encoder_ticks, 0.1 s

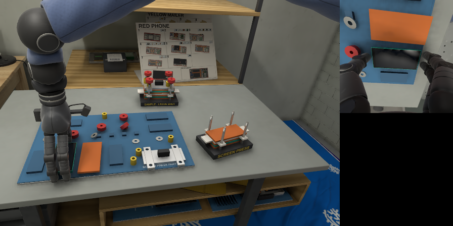R joints 106 -3 -121 85 -60 18 23, 760 190 31, 0 0 -100, -91 41 0, 134, tips 0 -79 176, 15 77 178, -15 78 178. Torso joints 635. Base. Camera 170 296 522, 66 -54 -52, -60 -80 7
3256,2016,676,3020,1369,2255,2311,134,0,-79,176,15,77,178,-15,78,178,635,0,0,2048

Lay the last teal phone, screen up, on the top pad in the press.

3257,2016,676,3020,1369,2255,2311,126,0,-74,176,15,73,178,-15,73,178,636,0,0,2048
